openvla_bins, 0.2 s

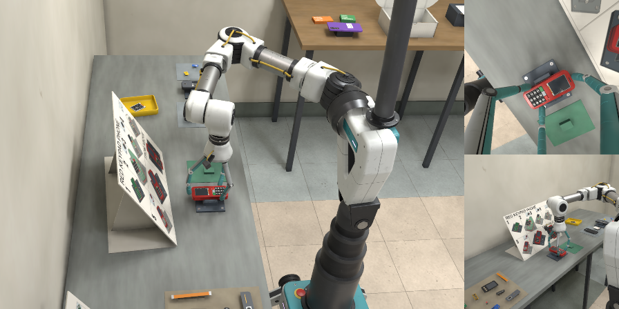R -52 112 1771, -7 76 64, -60 -55 59, 85, tips 0 -33 200, 69 39 199, -30 19 200. Camera 1266, 7 -76 -64

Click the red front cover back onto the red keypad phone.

129 119 122 128 128 128 129 128 126 128 129 128 128 127 128 128
